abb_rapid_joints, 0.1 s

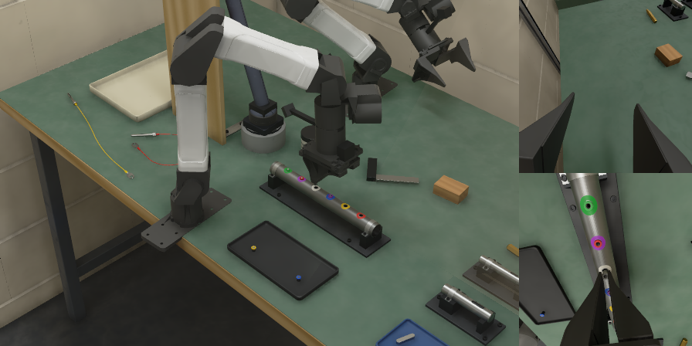R joints 42 2 112 64 93 47, 237 -110 80, 7 0 -100, 8 100 0, 7. L joints -54 -48 160 38 36 108, 284 332 134, 83 -23 -51, -41 -87 -27, 75. Camera 1075 -1189 1138, -54 58 -61, 74 67 -1
T_ROB_R: MoveAbsJ [41.9,1.7,111.6,63.8,92.9,46.7], vmax, fine, tool0;
T_ROB_R: g_MoveTo 7.5;
T_ROB_L: MoveAbsJ [-54.1,-47.9,159.6,37.6,36.0,108.3], vmax, fine, tool0;
T_ROB_L: g_MoveTo 75.0;

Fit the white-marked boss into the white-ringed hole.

T_ROB_R: MoveAbsJ [41.6,1.2,112.9,62.2,92.7,46.1], vmax, fine, tool0;
T_ROB_R: g_MoveTo 0.0;
